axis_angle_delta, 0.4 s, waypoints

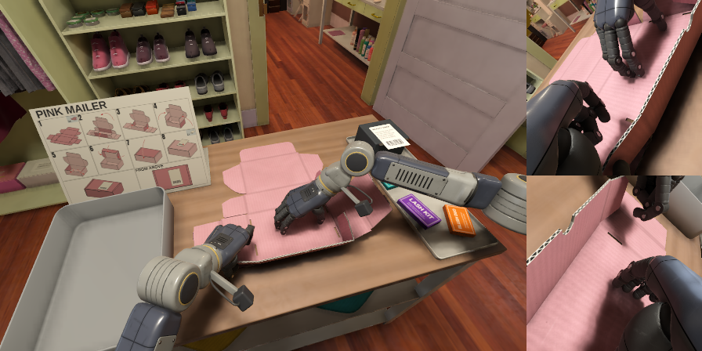R 479 53 16, 1 3 -100, -5 100 3, 92, tips 15 -9 123, 21 96 125, 4 99 125, -12 97 122, -28 97 106. L 415 215 39, 13 -10 -99, -80 58 -17, 29, tips 16 -17 107, 16 -77 108, 6 -44 74, -10 -40 66, -21 -39 60. Base. Camera 154 184 584, 68 -8 -73, -17 -98 -5

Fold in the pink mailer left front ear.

right position: 0.0 -0.1 -1.8; rotation: -0.90 0.41 -0.14 1.7; gripper: 7.5; thumb: 0.1 1.6 0.2; index: 0.0 0.1 0.0; middle: -0.3 -0.2 0.2; ring: 0.0 0.0 0.0; little: 0.0 0.1 0.0
left position: 3.6 -3.8 1.6; rotation: -0.02 0.00 -1.00 22.9; gripper: 2.9; thumb: 0.0 0.0 0.0; index: 0.0 0.0 0.0; middle: 0.0 0.1 0.0; ring: 0.0 0.0 0.0; little: 0.0 0.0 0.0
